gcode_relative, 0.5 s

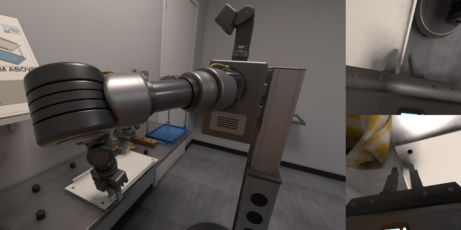R 554 117 36, 0 26 -97, -100 2 0, 26. L 365 379 36, -1 -26 -97, -100 3 0, 26. Base. Camera 10 768 487, 36 -89 -28, -92 -39 7

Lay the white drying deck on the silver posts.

T1 G91 G1 X0.1 Y0.3 Z-0.5 A0.0 B0.0 C-0.2 S0.0
T2 G91 G1 X0.2 Y0.2 Z-0.4 A0.0 B0.0 C0.0 S0.0
